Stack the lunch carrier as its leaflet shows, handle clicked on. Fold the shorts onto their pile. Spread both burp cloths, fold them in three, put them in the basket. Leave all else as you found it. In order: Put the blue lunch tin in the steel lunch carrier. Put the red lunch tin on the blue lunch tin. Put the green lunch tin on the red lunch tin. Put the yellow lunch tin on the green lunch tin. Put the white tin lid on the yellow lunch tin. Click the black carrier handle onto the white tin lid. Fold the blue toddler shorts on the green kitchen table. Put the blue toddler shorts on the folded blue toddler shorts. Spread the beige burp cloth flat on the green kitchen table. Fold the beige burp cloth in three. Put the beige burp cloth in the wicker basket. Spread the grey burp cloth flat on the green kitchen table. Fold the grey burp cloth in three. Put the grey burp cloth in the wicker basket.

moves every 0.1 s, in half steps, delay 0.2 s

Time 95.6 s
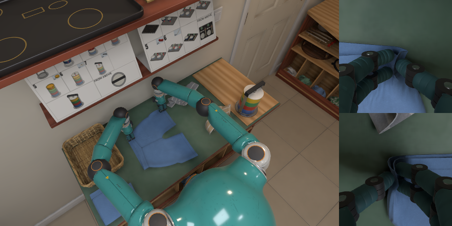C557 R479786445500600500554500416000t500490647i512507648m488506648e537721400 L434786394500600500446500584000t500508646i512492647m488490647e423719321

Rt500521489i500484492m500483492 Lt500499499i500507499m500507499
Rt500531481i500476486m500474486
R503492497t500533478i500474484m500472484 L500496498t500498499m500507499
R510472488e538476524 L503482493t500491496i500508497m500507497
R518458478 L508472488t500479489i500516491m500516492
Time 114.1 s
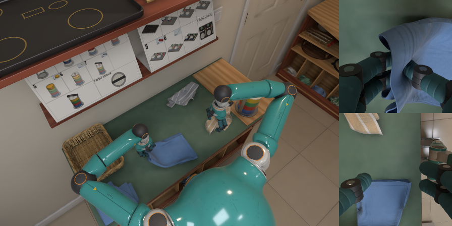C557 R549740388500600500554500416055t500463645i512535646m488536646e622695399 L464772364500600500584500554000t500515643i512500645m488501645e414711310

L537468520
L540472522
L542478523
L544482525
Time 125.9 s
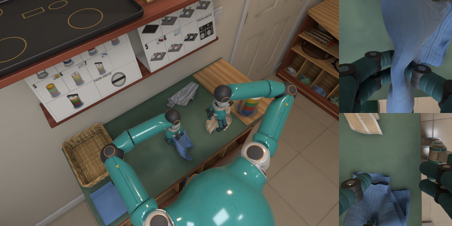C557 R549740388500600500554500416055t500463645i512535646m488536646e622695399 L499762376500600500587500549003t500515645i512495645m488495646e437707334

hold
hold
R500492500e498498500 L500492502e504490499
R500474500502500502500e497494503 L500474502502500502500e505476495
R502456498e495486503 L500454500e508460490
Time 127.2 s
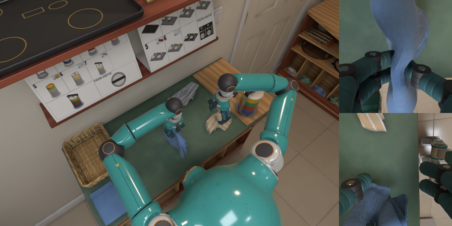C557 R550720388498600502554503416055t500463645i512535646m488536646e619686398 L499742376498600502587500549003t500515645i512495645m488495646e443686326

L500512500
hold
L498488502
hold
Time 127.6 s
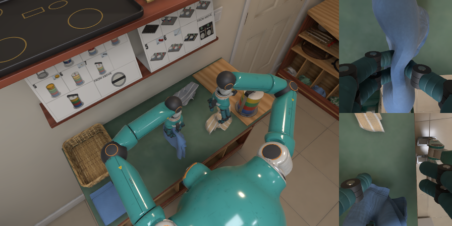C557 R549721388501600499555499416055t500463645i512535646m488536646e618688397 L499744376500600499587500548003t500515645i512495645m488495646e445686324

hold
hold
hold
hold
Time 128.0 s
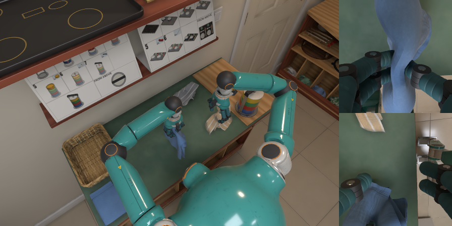C557 R549720388500600500555500416055t500463645i512535646m488536646e618688397 L499742376500600500587500548003t500515645i512495645m488495646e445685324

hold
hold
hold
hold
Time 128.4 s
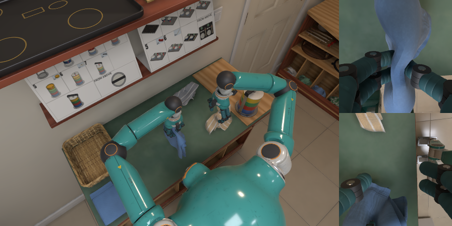C557 R549720388500600500555500416055t500463645i512535646m488536646e618688397 L499742376500600500587500548003t500515645i512495645m488495646e445685324

hold
hold
hold
hold
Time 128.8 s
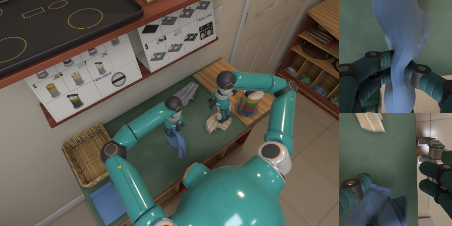C557 R549720388500600500555500416055t500463645i512535646m488536646e618688397 L499742376500600500587500548003t500515645i512495645m488495646e445685324

hold
hold
hold
L487498487500486500500
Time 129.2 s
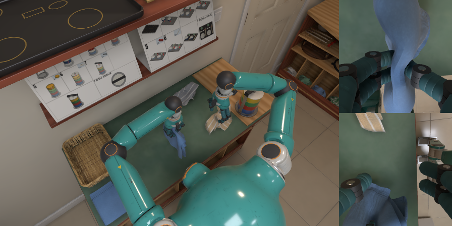C557 R549720388500600500555500416055t500463645i512535646m488536646e618688397 L499742376500600500587500548003t500515645i512495645m488495646e445685324

L472496473502470498500
L466494469503464497500
L466494469502464500500
L468494468502464500500
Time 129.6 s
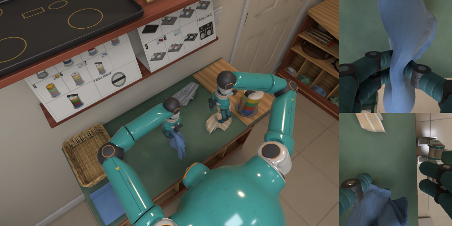C557 R549720388500600500555500416055t500463645i512535646m488536646e618688397 L495742372501600501580499560003t500515645i512495645m488495646e439685320

L468494468502464498500
L469494470502464498500
L467494470502464500500
L466494469502464500500
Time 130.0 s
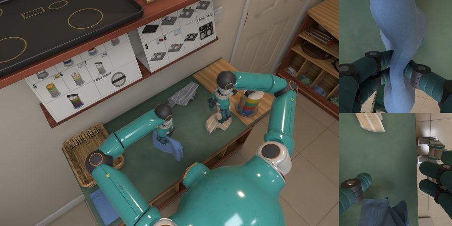C557 R549720388500600500555500416055t500463645i512535646m488536646e618688397 L488741365501600503560497580002t500515645i512495645m488495646e431684313

L468494468502466500500
L469494470502466500500
L469494470502464498500
L466494469502464498500
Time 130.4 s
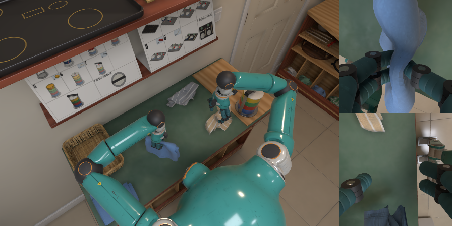C557 R549720388500600500555500416055t500463645i512535646m488536646e618688397 L481740358500600505537495593002t500514645i512495645m488495646e425683305

L466494469502464500500
L467496470502464500500
L467496470502466500500
L467496470502466500500
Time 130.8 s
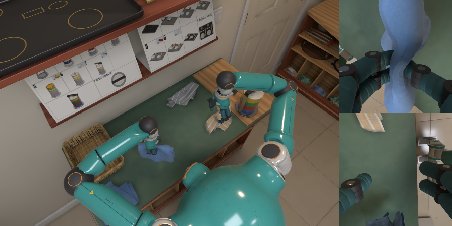C557 R549720388500600500555500416055t500463645i512535646m488536646e618688397 L473739352499600507510493599002t500514645i512495645m488495646e419682295

L465496471502464500500
L460496466504468499500
L453498461504472501500
L443498455504476501500e479486423
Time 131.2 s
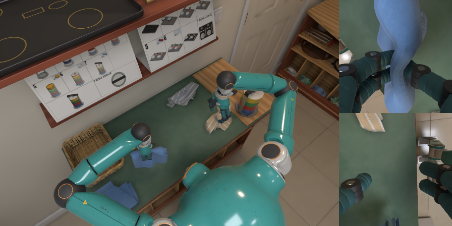C557 R549720388500600500554500416055t500463645i512535646m488536646e618688397 L466738345498600508484491598002t500514644i512495645m488495646e414680285

L436498453507480503500
L432500452507482505500
L430502452507482505500
L430500452507482503500
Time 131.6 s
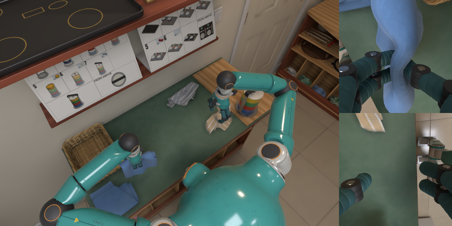C557 R549720388500600500555500416055t500463645i512535646m488536646e618688397 L453738335495599512467486594002t500514644i512495645m488495646e410678266

L432500452507482503500
L432502452507482505500
L430502452507482505500
L432502453507484503500
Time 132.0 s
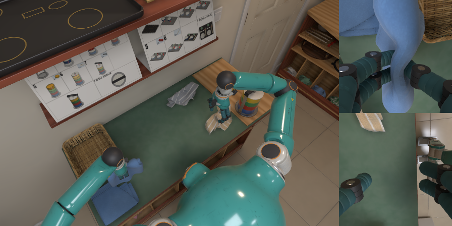C557 R549720388500600500555500416055t500463645i512535646m488536646e618688397 L438738325490598517455481587002t500514644i512495645m488495646e411676246

L437500457505484503500
L447500465505486503500
L459500474505490503500
L478500484502494502500
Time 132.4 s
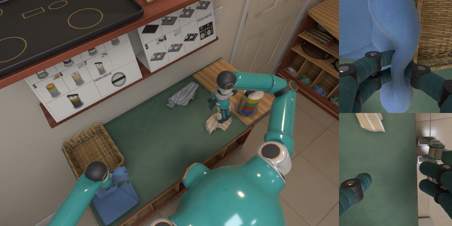C557 R549720388500600500554500416055t500463645i512535646m488536646e618688397 L424738315486597520445476580002t500514644i512495645m488495646e416672230

hold
hold
hold
hold
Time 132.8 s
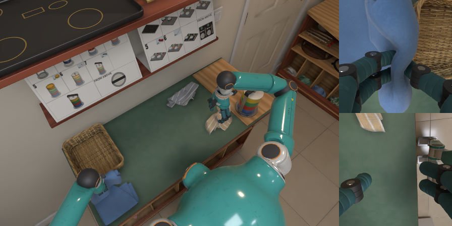C557 R549720388500600500554500416055t500463645i512535646m488536646e618688397 L420738312484597521443474578002t500514644i512495645m488495646e417671227

hold
hold
L500500500
hold
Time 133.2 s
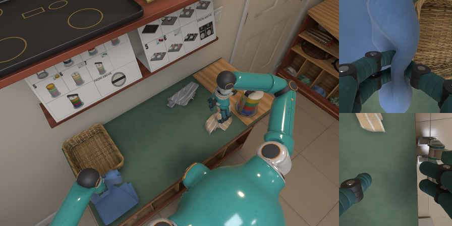C557 R549720388500600500555500416055t500463645i512535646m488536646e618688397 L420738312484597521443474578002t500514644i512495645m488495646e417671227

hold
hold
hold
hold
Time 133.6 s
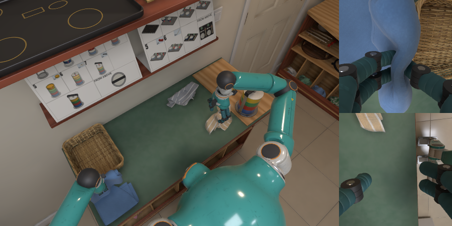C557 R549720388500600500555500416055t500463645i512535646m488536646e618688397 L420739312484597521443474578002t500514644i512495645m488495646e417671227

hold
hold
hold
hold
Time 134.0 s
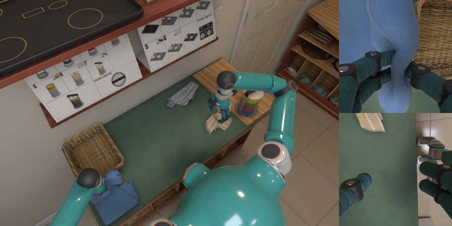C557 R549720388500600500555500416055t500463645i512535646m488536646e618688397 L420739312484597521443474578002t500514644i512495645m488495646e417671227

hold
hold
hold
hold
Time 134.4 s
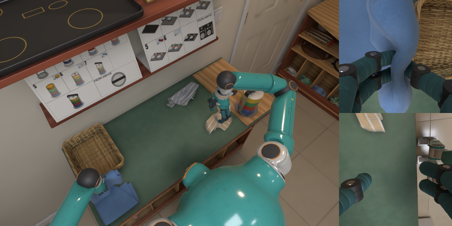C557 R549720388500600500555500416055t500463645i512535646m488536646e618688397 L420739312484597521443474578002t500514644i512495645m488495646e417671227

hold
L502518498505500503500
L505536495510500506500
L507542492510500508500
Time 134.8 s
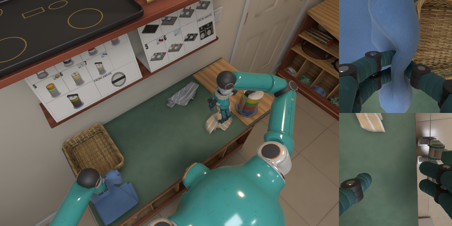C557 R549720388500600500555500416055t500463645i512535646m488536646e618687397 L420739312484596521443473578002t500514644i512495645m488495646e418671227

L505540493510500508500
L505540493510500508500
L507540492510500506500
L508538492507500505500
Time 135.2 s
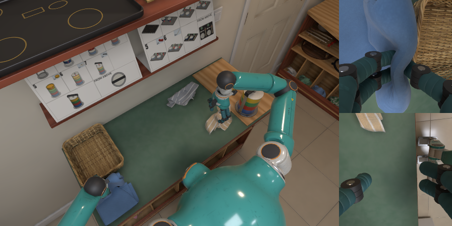C557 R549720388500600500555500416055t500463645i512535646m488536646e618688397 L421748311479594528445465575002t500514645i512495645m488495646e418672224

L510536490
L510536490
L508534488
L506528490
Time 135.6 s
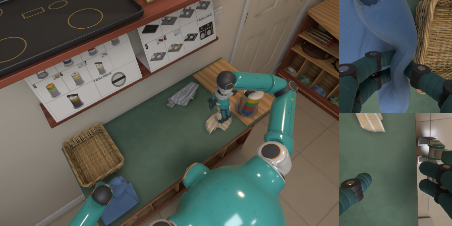C557 R549720388500600500555500416055t500463645i512535646m488536646e618688397 L423756309476592532446460574002t500514645i512495645m488495646e418674224

L506522490502500502500e499516496
Re502498500 L506518490e498526490
L506520489e501528487
L508526488498498498500e497526495
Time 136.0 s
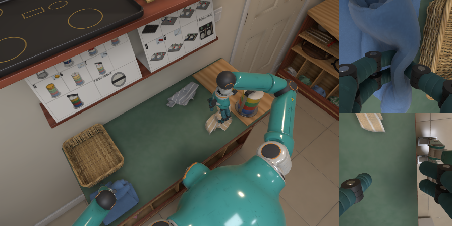C557 R549720388500600500555500416055t500463645i512535646m488536646e619687397 L424762307476591533446459574002t500514645i512495645m488495646e417678223

L508524488497498497500e500520498
L511528485495500497500
L511528483495500497500
L513526483495500497500
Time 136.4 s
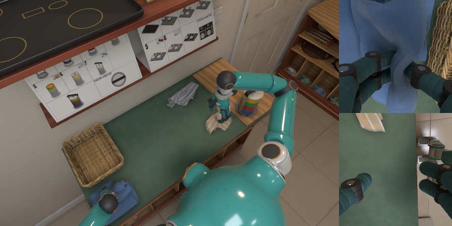C557 R549720388500600500555500416055t500463645i512535646m488536646e619687397 L426767304477592531445461574002t500514645i512495645m488495646e417683222

L513526483495500495500e497518495
L511524483495500495500
L509520484495500497500
L511518485495500497500
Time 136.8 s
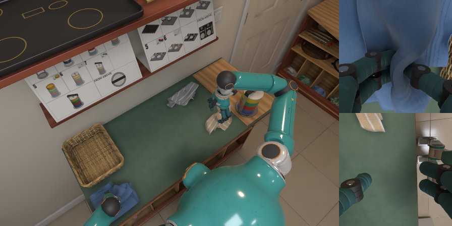C557 R549720388500600500555500416055t500463645i512535646m488536646e619687397 L429773301480594528444466576002t500514644i512495645m488495646e417686221

L511518485493500495500
L509518486493500495500
L508516488495500497500
hold
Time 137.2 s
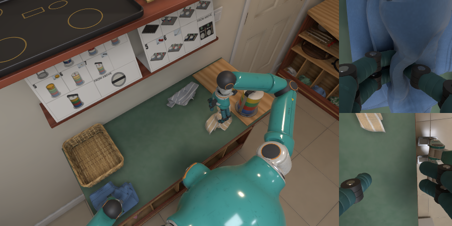C557 R549720388500600500555500416055t500463645i512535646m488536646e619687397 L431776297482595524443470577002t500514644i512495645m488495646e416688221

hold
hold
hold
hold
L492488510497498497500
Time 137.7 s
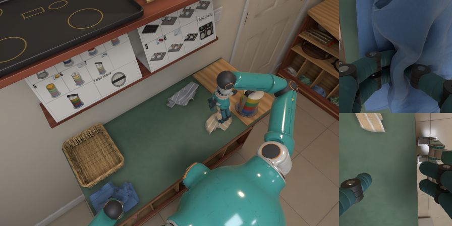C557 R549720388500600500554500416055t500463645i512535646m488536646e619687397 L432777296483596523443471577002t500514644i512495645m488495646e416688221

L484470522
L480458529498500498500
L480454531498500498500
L482452529497500497500
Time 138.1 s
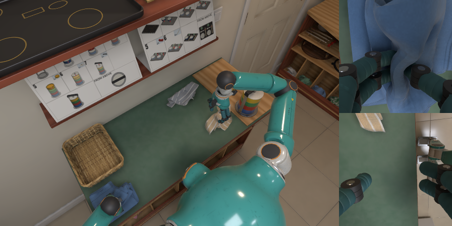C557 R549720388500600500555500416055t500463645i512535646m488536646e618687397 L429772300484596521442473577002t500514644i512495645m488495646e416686223

L485450524
L488446519498500498500
L491444514498500498500
L492444510498500498500
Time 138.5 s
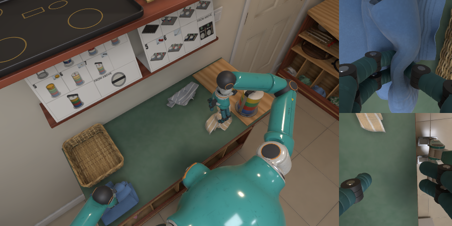C557 R549720388500600500555500416055t500463645i512535646m488536646e619687397 L426761305486597520442476578002t500514644i512495645m488495646e416683225

L494444510498500498500
L494444511497500497500
L494444510497500497500
L494450510498500498500
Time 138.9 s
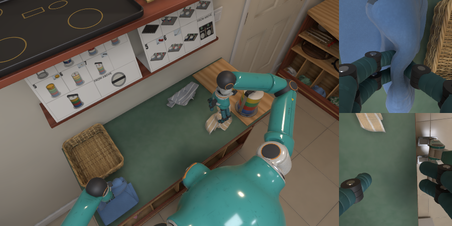C557 R549720388500600500554500416055t500463645i512535646m488536646e619687397 L424749308487598517442478578002t500514644i512495645m488495646e416680225

L495460507498500498500
L499478504
hold
hold
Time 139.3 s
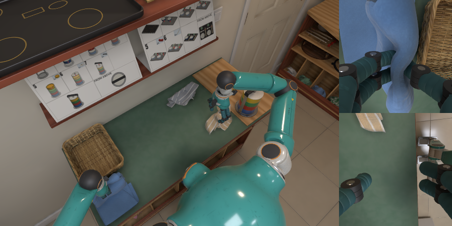C557 R549720388500600500555500416055t500463645i512535646m488536646e619687397 L423740309489598516441480579002t500514644i512495645m488495646e416678227

hold
hold
L498500498 B500499500
L493500497 B500497500
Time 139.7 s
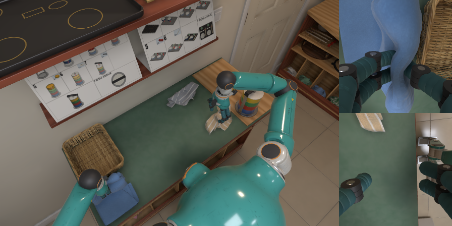C557 R549720388500600500555500416055t500463645i512535646m488536646e619687397 L423740309489598516442480579002t500514644i512495645m488495646e416679227

L491500496 B500495500
L490500494 B500494500
L488498490 B500492500
L485498489 B500491500
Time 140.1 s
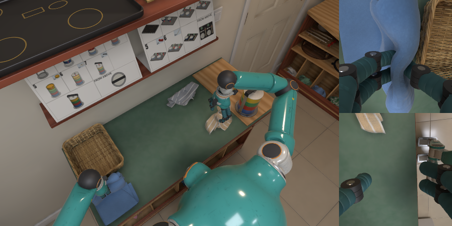C557 R551720389500600500554500416055t500463645i512535646m488536646e620687398 L423741309489598516441480579002t500514644i512495645m488495646e418677226

L483500489 B500489500
L480500486 B500488500
L478500484 B500487500
L476498485 B500486500
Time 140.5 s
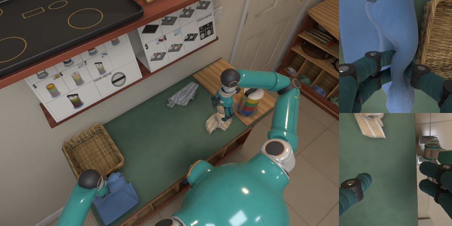C557 R555720392500600500555500416055t500463645i512535646m488536646e624687401 L423741309489598516441480579002t500514644i512495645m488495646e425673226

L474500483 B500485500
L474500483 B500484500
L474498483 B500484500
L471498482 B500484500
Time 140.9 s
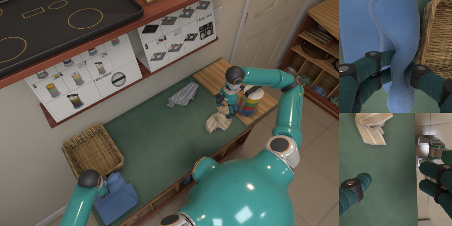C557 R560720395500600500555500416055t500463645i512535646m488536646e629687404 L423741309489598516441480579002t500514644i512495645m488495646e433668227

L473500481 B500484501
L474500483 B500484501
L474500483 B500484500
L476500483 B500485500
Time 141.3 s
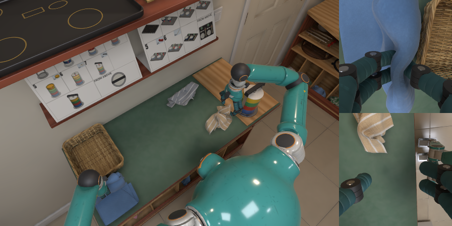C557 R566720399500600500555500416055t500463645i512535646m488536646e635687408 L423740309489598516441480578002t500514644i512495645m488495646e442663229

L476498485 B500486500
L476500485 B500487500
L478500484 B500488500
L483498487 B500489500
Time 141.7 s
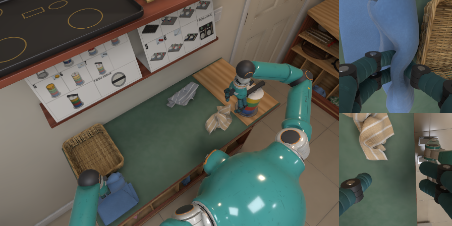C557 R571720403500600500555500416055t500463645i512535646m488536646e640687412 L423741309489598516441480578002t500514644i512495645m488495646e450661231

L485498489 B500490500
L486500491 B500492500
L488500492 B500494500
L491500496 B500496500
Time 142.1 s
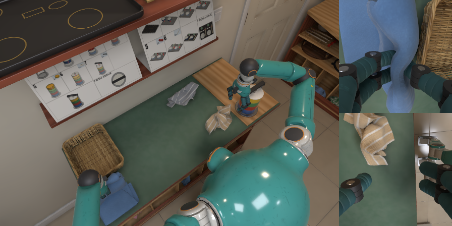C557 R575720405500600500555500416055t500463645i512535646m488536646e644687414 L423740309489598516441480578002t500514644i512495645m488495646e454659233

L495500497 B500497500
L498500498
hold
hold
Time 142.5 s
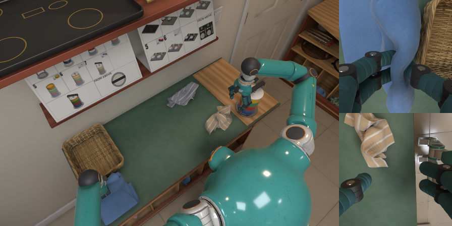C557 R576720406500600500555500416055t500463645i512535646m488536646e645687415 L423740309489598516441480578002t500514644i512495645m488495646e456659234

hold
hold
hold
hold
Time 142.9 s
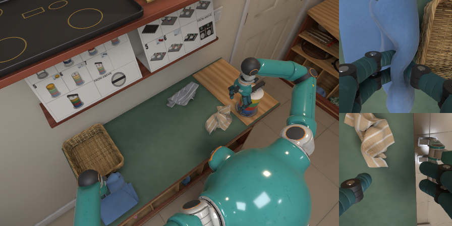C557 R576720406500600500555500416055t500463645i512535646m488536646e645687415 L423740309489598516441480578002t500514644i512495645m488495646e456659234

hold
hold
hold
hold
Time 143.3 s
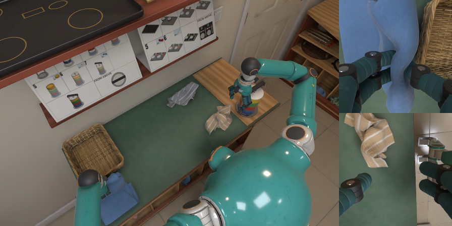C557 R576720406500600500555500416055t500463645i512535646m488536646e645687415 L423740309489598516441480578002t500514644i512495645m488495646e456659234

hold
hold
hold
hold
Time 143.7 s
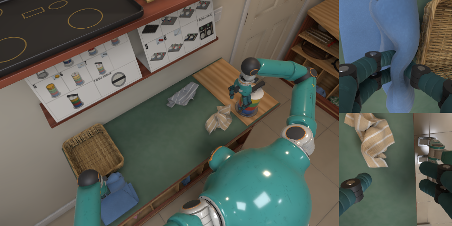C557 R576720406500600500555500416055t500463645i512535646m488536646e645687415 L423740309489598516441480578002t500514644i512495645m488495646e456659234

hold
hold
hold
hold
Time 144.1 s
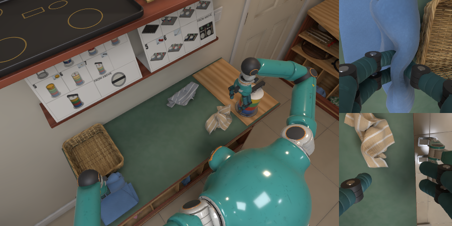C557 R576720406500600500555500416055t500463645i512535646m488536646e645687415 L423740309489598516441480578002t500514644i512495645m488495646e456659234

hold
hold
hold
hold
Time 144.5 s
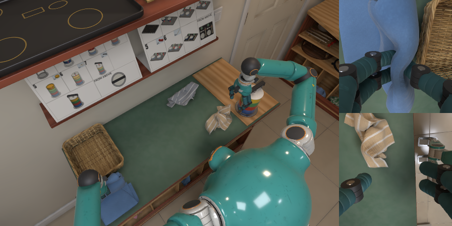C557 R576720406500600500555500416055t500463645i512535646m488536646e645687415 L423740309489598516441480578002t500514644i512495645m488495646e456659234

hold
hold
hold
hold
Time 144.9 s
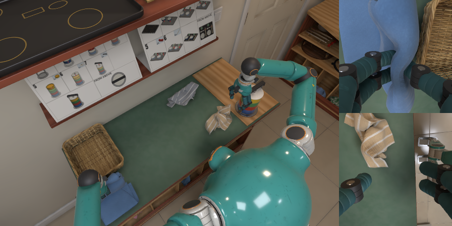C557 R576720406500600500555500416055t500463645i512535646m488536646e645687415 L423740309489598516441480578002t500514644i512495645m488495646e456659234

hold
hold
hold
hold
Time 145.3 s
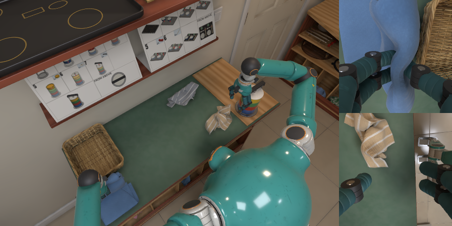C557 R576720406500600500555500416055t500463645i512535646m488536646e645687415 L423740309489598516441480578002t500514644i512495645m488495646e456659234

hold
hold
hold
hold
